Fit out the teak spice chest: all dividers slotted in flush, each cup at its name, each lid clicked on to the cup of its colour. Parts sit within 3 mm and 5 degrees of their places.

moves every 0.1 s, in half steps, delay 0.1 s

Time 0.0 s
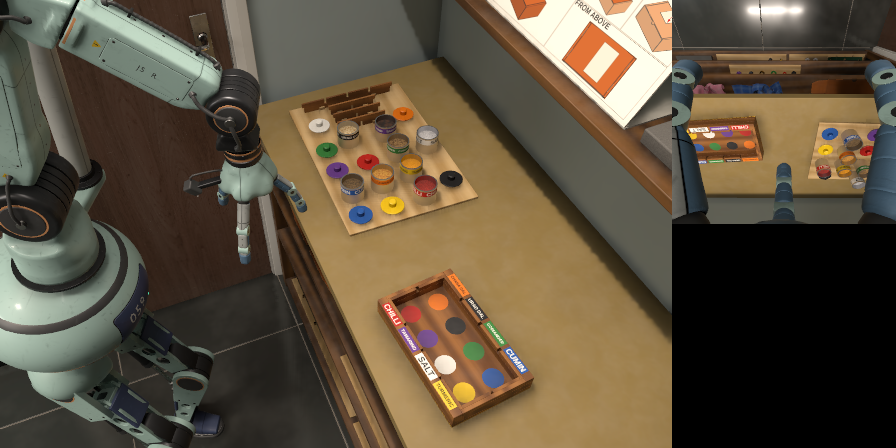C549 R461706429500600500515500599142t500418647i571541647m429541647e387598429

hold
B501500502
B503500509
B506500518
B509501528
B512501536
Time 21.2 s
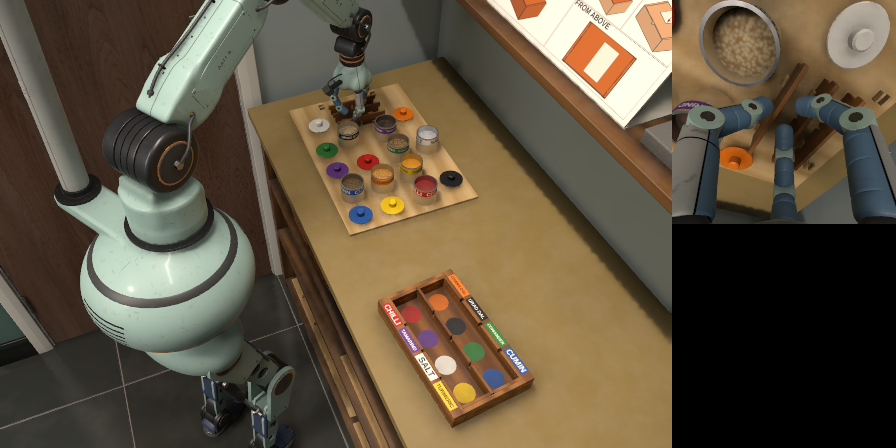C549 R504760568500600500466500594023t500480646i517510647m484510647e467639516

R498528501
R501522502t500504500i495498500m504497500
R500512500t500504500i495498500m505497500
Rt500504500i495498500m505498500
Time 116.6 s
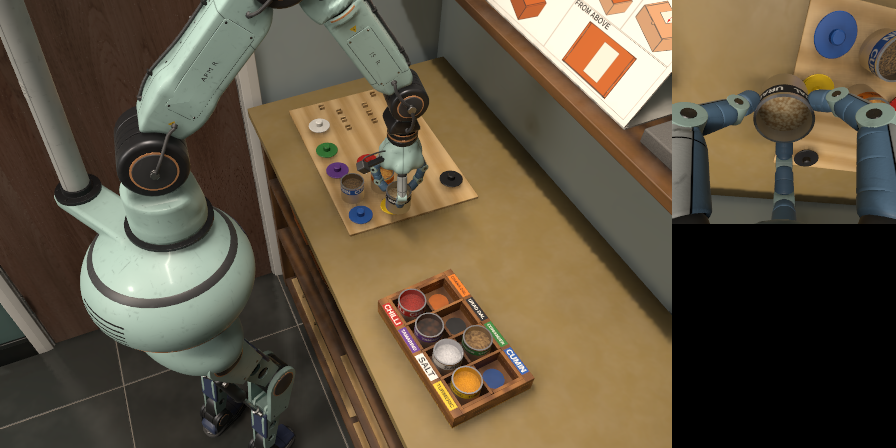C549 R528744478499600500500500600048t500468646i528516646m472516646e478613467

R536498402498514501500
R537500401498514501500
R536500402499514498500
R536498402499514498500
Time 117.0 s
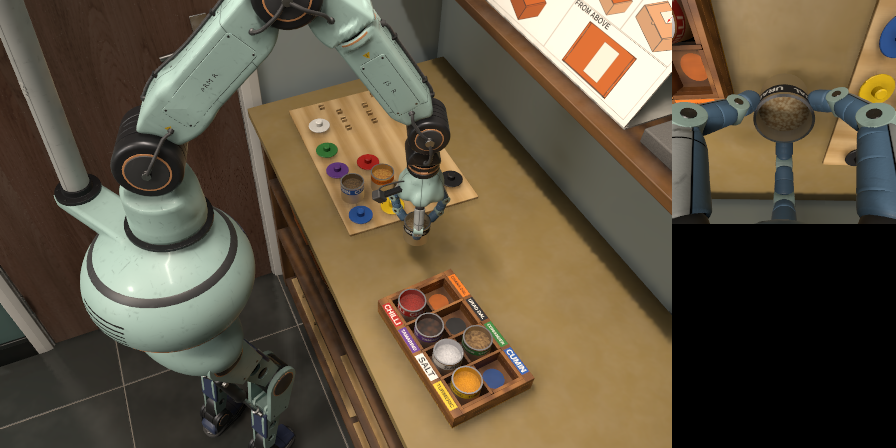C549 R536744456499600501512500599048t500468646i528516646m472516646e482614456

R537498401497516499500
R537498401498516501500
R536500402500514500500
R535506404499514498500i481488492
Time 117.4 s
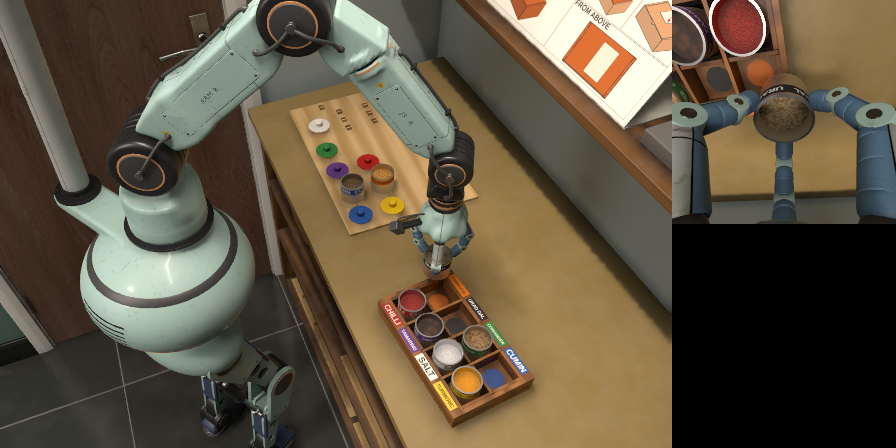C549 R544744434500600500523500597048t500468646i528516646m472516646e486618444

R533512411497514499500
R523522438498512501500
R513528466499508498500
R505520487499504498500
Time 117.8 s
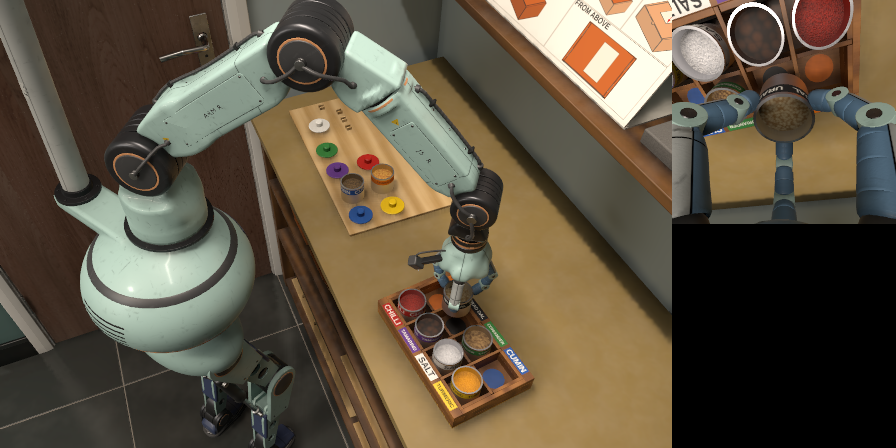C549 R551747416499600500533500594048t500468646i528516646m473516646e491625434

hold
hold
hold
R501506502498500501500
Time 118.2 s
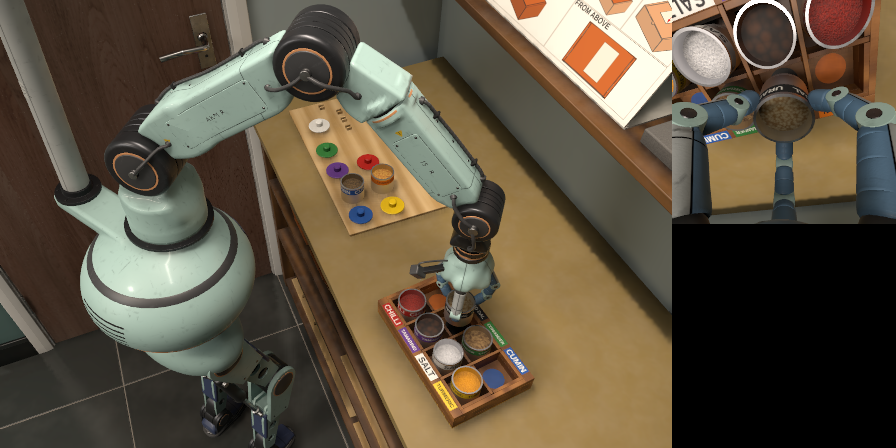C549 R552749414500600500535500594048t500468646i528516646m473516646e492627433

R501514502
R501524502
R500530500
R500532500
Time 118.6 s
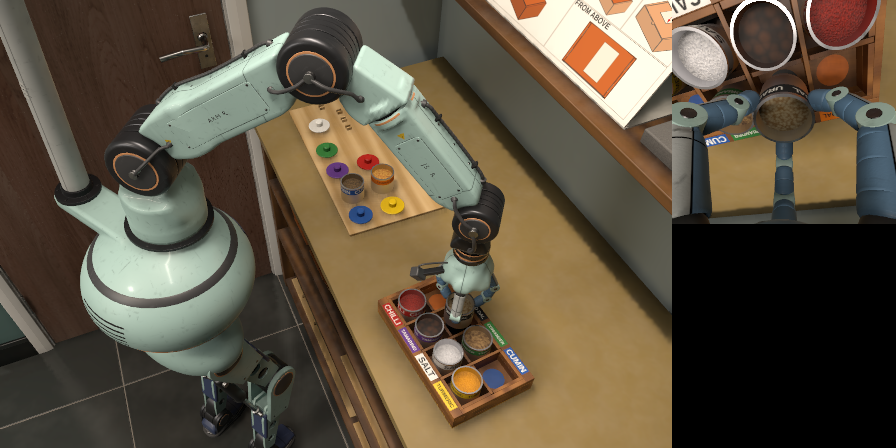C549 R552752414500600499535501594048t500468646i528516646m473516646e493629433

R500528500
R498520501
R500510500
R500504500
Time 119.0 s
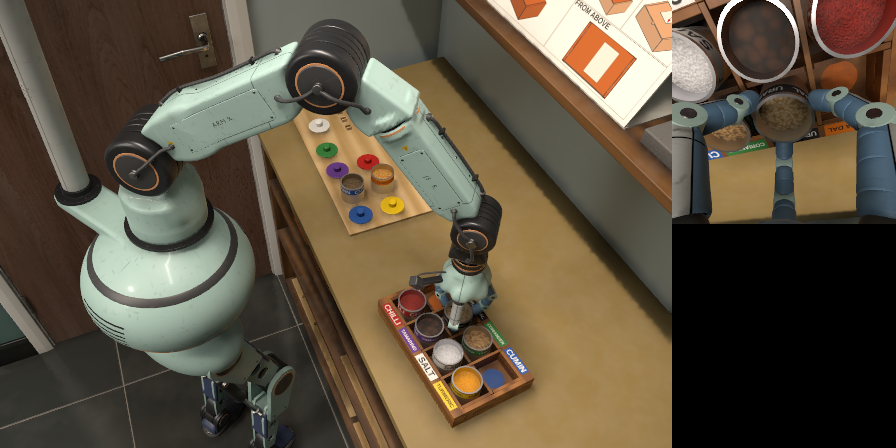C549 R552759414500600499535501594048t500468646i528516646m473516646e496633432

hold
hold
hold
R500498500501500502500t500508498i490494497m510494497
Rt500501500i499500500m501500500
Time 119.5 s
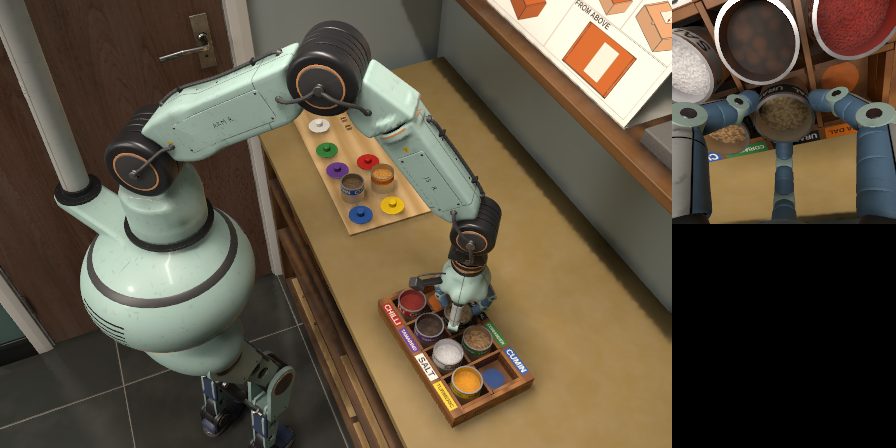C549 R552759414500600499535501594048t500468646i528516646m473516646e496633432

Rt500498500i502501500m498501500
R500498500t500496500i503502500m497502500
Rt500496500i503502500m497502500
Rt500498500i502501500
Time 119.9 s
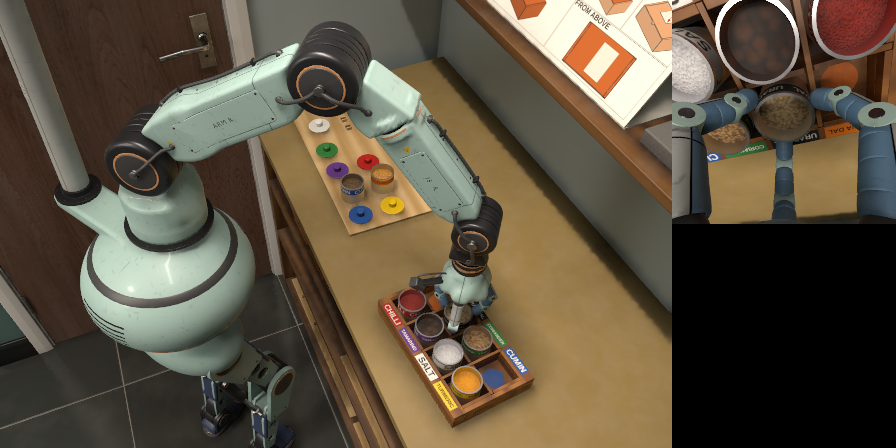C549 R552759414499600500535501594053t500465646i530517646m470518646e496633432

R500498500t500498500i502501500m498501500
R499482503500498500500i502501500m498501500
R496464511t500498500
R488462538500494500500i501501500
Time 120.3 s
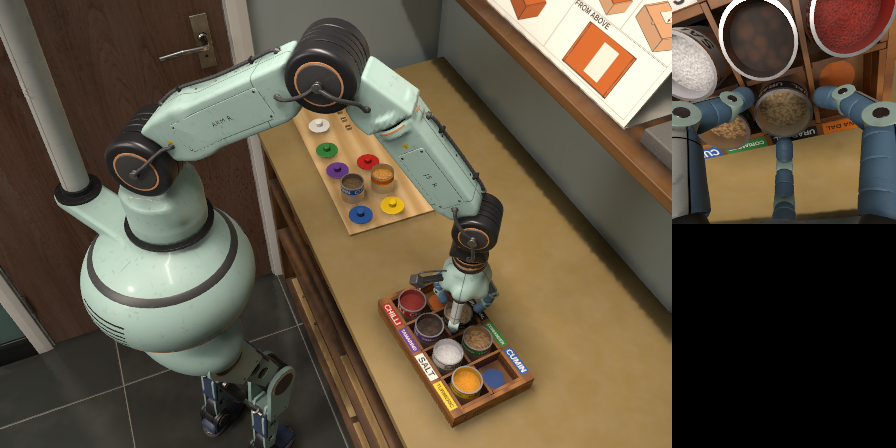C549 R552756415499600500534501594060t500462646i533519646m468519646e495632432

R480472565500490500500
R473484584500490500500m499500500
R469494594500490500500
R469500599500488500500
